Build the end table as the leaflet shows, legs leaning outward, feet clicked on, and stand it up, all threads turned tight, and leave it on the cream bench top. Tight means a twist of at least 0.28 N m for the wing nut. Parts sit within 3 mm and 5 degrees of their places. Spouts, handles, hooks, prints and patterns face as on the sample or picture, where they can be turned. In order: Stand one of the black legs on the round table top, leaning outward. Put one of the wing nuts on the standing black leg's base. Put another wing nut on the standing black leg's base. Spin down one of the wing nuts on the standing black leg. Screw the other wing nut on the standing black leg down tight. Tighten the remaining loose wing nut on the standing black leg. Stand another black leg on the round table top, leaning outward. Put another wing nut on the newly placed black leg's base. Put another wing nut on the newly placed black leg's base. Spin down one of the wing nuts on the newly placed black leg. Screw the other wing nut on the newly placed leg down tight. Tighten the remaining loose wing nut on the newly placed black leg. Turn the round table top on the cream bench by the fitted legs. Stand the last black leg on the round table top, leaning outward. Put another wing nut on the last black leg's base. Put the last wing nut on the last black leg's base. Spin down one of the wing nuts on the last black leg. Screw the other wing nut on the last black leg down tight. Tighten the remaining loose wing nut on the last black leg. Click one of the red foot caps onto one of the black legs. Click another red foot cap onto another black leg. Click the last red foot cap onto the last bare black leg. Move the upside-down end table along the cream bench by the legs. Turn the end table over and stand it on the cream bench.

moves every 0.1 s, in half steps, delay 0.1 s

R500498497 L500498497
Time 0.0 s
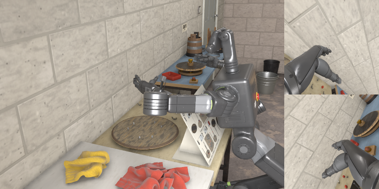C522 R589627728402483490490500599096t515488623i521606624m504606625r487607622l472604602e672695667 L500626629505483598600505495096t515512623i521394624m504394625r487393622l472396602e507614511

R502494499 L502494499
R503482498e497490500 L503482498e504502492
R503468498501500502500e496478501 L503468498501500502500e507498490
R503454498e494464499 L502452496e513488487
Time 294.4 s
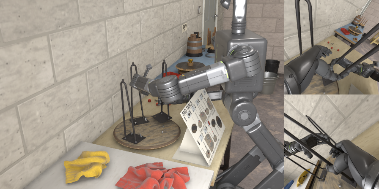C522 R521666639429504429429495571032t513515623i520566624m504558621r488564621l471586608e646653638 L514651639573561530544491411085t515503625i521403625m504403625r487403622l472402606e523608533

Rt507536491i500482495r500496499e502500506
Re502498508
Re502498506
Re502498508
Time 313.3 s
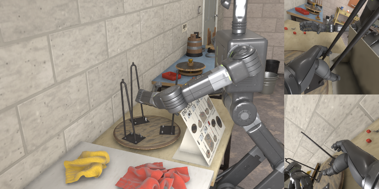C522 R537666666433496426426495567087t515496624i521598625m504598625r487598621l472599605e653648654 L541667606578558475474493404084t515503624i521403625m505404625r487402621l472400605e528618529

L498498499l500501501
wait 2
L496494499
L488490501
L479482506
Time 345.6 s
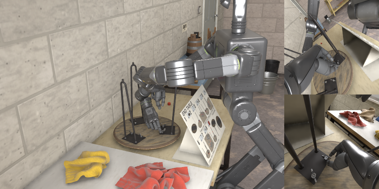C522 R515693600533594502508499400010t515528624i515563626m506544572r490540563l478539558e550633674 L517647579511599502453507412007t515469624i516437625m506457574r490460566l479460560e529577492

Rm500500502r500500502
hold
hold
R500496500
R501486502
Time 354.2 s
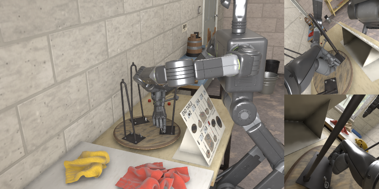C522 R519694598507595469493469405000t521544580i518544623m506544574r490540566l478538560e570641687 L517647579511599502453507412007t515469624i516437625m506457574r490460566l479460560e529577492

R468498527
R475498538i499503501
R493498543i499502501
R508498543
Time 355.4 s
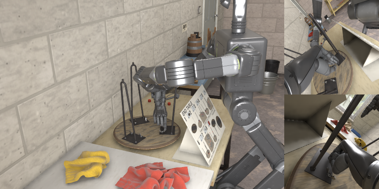C522 R523694602506595469493469405000t521544580i518544623m506544574r490540566l478538560e574640691 L517647579511599502453507412007t515469624i516437625m506457574r490460566l479460560e529577492

R476498471
R467498484
R461498502i499505502
R464498518i499506502
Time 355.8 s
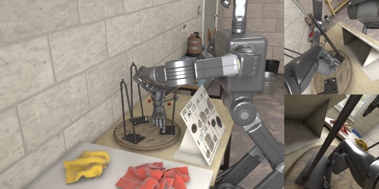C522 R518694598507595469493469405000t521544580i518546624m506544574r490540566l478538560e570641686 L517647579511599502453507412007t515469624i516437625m506457574r490460566l479460560e529577492

R469498531
R480498541
R497498542
R513498540i500499500
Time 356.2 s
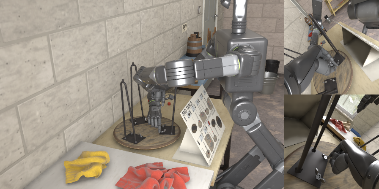C522 R514694604506595468493469405000t521544580i516553626m506544574r490540566l478538560e569640687 L516647578511599502453507412007t515469624i516437625m506457574r490460566l479460560e529577492

R529500529
R538500517i500497499
R543500499i500496499
R541500485i501495499e514498513
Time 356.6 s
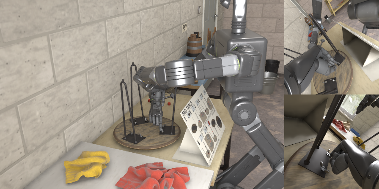C522 R518694607506595468492469405000t521544580i516552626m506544574r490540566l478538560e574639692 L516647579511599502453507412007t515469624i516437625m506457574r490460566l479460560e529577492

R533500470i501495498
R521500463
R507498467
R497498476
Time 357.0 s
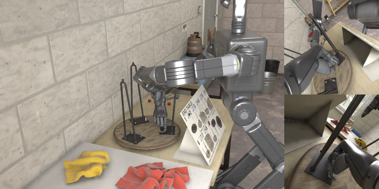C522 R523694602506595469493469405000t521544580i518543622m506544574r490540566l478538560e574640691 L517647579511599502453507412007t515469624i516437625m506457574r490460566l479460560e529577492

Ri499504502
R498498492
Ri499507503
hold
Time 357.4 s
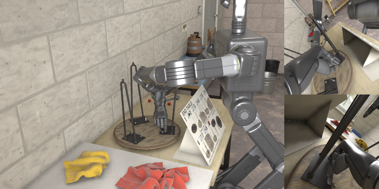C522 R522695600506595469493469405000t521544580i518543623m506544574r490540566l478538560e573640690 L517647579511599502453507412007t515469624i516437625m506457574r490460566l479460560e529578492

Ri499506502
Ri498507502
R502490506
R505476517
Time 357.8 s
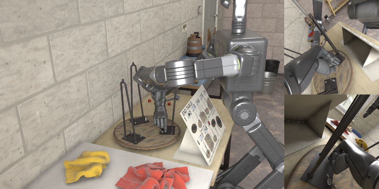C522 R522694600506595469493469405000t521544580i518543623m506544574r490540566l478538560e573640690 L517647579511599502453507412007t515469624i516437625m506457574r490460566l479460560e529578492

R507464540501506502500
R509460564500514500500
R510470582500520500500i500497499
R511482584500520500500i501496499
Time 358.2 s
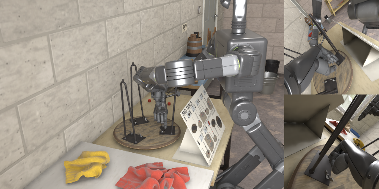C522 R524688611504595468486469406000t521544580i517549625m506544574r490540566l478538560e579635699 L516647579511599502453507412007t515469624i516437625m506457574r490460566l479460560e529578492

R509496572500518500500
R506506552500514500500i500499500
R504508530500508500500i499502501
hold
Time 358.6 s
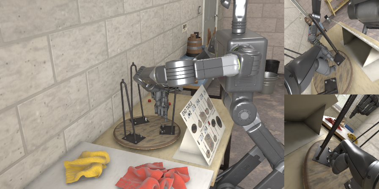C522 R525688622501595468477469408000t521544580i517547624m506544574r490540566l478538560e586631705 L517647579511599502453507412007t515469624i516437625m506457574r490460566l479460560e529578492

R501500502i500501500
hold
hold
Ri500502501
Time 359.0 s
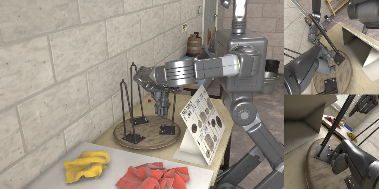C522 R525689622501595468477469408000t521544580i518546624m506544574r490540566l478538560e586631705 L517647579511599502453507412007t515469624i516437625m506457574r490460566l479460560e529578492

Ri500502501
hold
hold
R501498498
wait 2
R501514498
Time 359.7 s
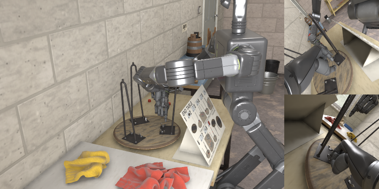C522 R525689622501595468477469408000t521544580i518548625m506544574r490540566l478538560e586631705 L517647579511599502453507412007t515469624i516437625m506457574r490460566l479460560e529578492

R501528498
R506528490
R508514483e496504495
R504504470
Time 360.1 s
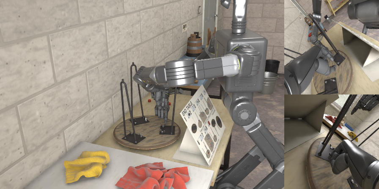C522 R525693621501595468477469408000t521544580i518548625m506544574r490540566l478538560e586633704 L517647579511599502453507412007t515469624i516437625m506457574r490460566l479460560e529577492

R498500461
R486498462
R474498474
R464496489i499504501
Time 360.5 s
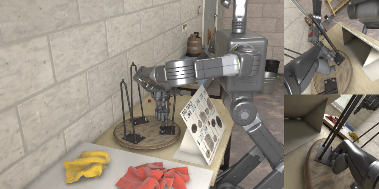C522 R523693615501595468477469408000t521544580i518545624m506544574r490540566l478538560e582635700 L517647579511599502453507412007t515469624i516437625m506457574r490460566l479460560e529577492

R462496504i499505501
R467498522i499504501
R474498534
R488498541i499504501
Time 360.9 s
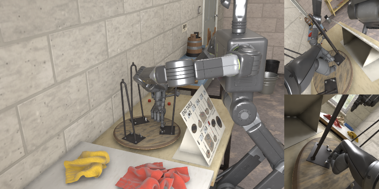C522 R518693616501595468477469408000t521544580i517547624m506544574r490540566l478538560e580635699 L517647579511599502453507412007t515469624i516437625m506457574r490460566l479460560e529577492

R501498543i499505501
R519500538i499504501
R532500526
R540500510
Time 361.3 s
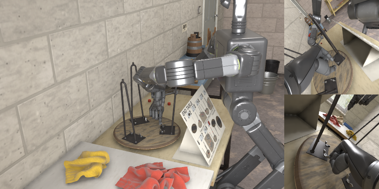C522 R519693623500595468476469408000t521544580i517551626m506544574r490540566l478538560e583633702 L516647579511599502453507412007t515469624i516437625m506457574r490460566l479460560e529577492

R542500495i499500500
R537500477i500499500
R532500464i500498499
R519500455
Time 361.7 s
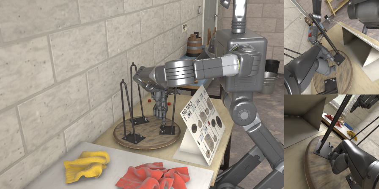C522 R524694622500595468476469408000t521544580i517549625m506544574r490540566l478538560e586633703 L516647579511599502453507412007t515469624i516437625m506457574r490460566l479460560e529577492

R500498456i499500500
R482498465i499501501
R470498475e470508481
R463498494i499504502
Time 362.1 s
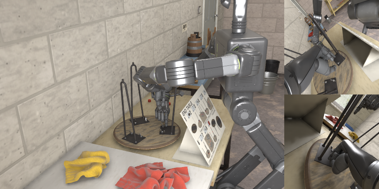C522 R524694615501595468477469408000t521544580i518543623m506544574r490540566l478538560e583636700 L517647579511599502453507412007t515469624i516437625m506457574r490460566l479460560e529577492

R463498508i499505502
R468498525i498507502
R477498535
R491498542
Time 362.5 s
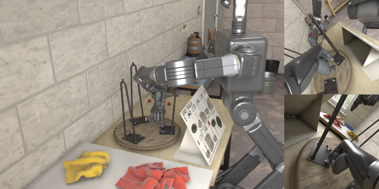C522 R517694617501595468477469408000t521544580i517549625m506544574r490540566l478538560e580635699 L517647579511599502453507412007t515469624i516437625m506457574r490460566l479460560e529577492

R505498542i499503501
R522500535
R534500524i500499500
R539500506i500496499
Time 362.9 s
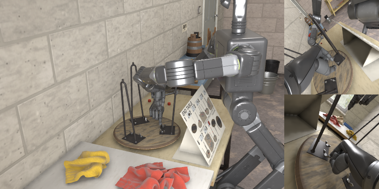C522 R519694624500595468476469408000t521544580i516555626m506544574r490540566l478538560e583633702 L516647579511599502453507412007t515469624i516437625m506457574r490460566l479460560e529577492

R541500491i501494498
R538500473i501494498
R531500462i500498499
R514500455
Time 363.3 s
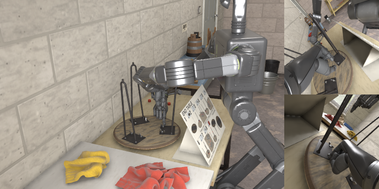C522 R524694621500595468476469408000t521544580i517547624m506544574r490540566l478538560e586633703 L516647579511599502453507412007t515469624i516437625m506457574r490460566l479460560e529577492

R497498457i499503501
R480498466
R469498479i499504502
R464498496i499504502
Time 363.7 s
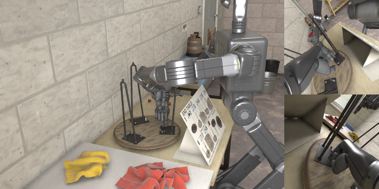C522 R522694614501595468477469408000t521544580i517547624m506544574r490540566l478538560e582636699 L517647579511599502453507412007t515469624i516437625m506457574r490460566l479460560e529577492

R462498513i499502501
R470498527
R479498537e496488509
R495500543i500499499
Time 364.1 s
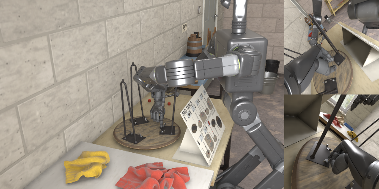C522 R517694618501595468477469408000t521544580i517550625m506544574r490540566l478538560e580636698 L517647579511599502453507412007t515469624i516437625m506457574r490460566l479460560e529577492

R509500541i500497499
R525500532i500498499
R536500519i501493498
R542500501
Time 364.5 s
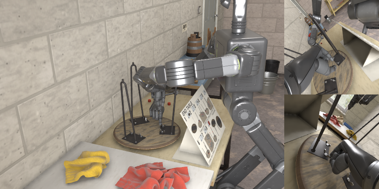C522 R519694624500595468477469408000t521544580i516553626m506544574r490540566l478538560e584633702 L516647579511599502453507412007t515469624i516437625m506457574r490460566l479460560e529577492

R541500485i501492497
R535498470
R524498460
R509498456i499502501
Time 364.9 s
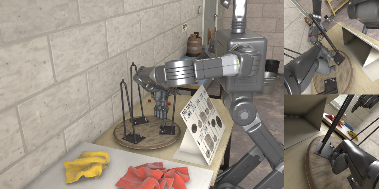C522 R525694620500595468476469408000t521544580i518542622m506544574r490540566l478538560e586633703 L517647579511599502453507412007t515469624i516437625m506457574r490460566l479460560e529577492

R493498458
R477498469i499504502
R468498482i499506502
R463498500i499506502
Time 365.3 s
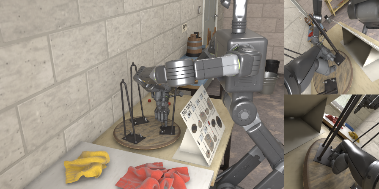C522 R523694615501595468477469408000t521544580i518543623m506544574r490540566l478538560e582636699 L517647579511599502453507412007t515469624i516437625m506457574r490460566l479460560e529577492

R463498516
R471498531i499506501
R480498539i499504501
R498498544i499504501
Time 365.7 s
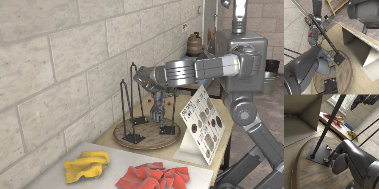C522 R517694618501595468477469408000t521544580i517548624m506544574r490540566l478538560e580636698 L517647578511599502453507412007t515469624i516437625m506457574r490460566l479460560e529577492

R513500540i499504501
R529500529
R536500517i499502500e523484523
R541500497
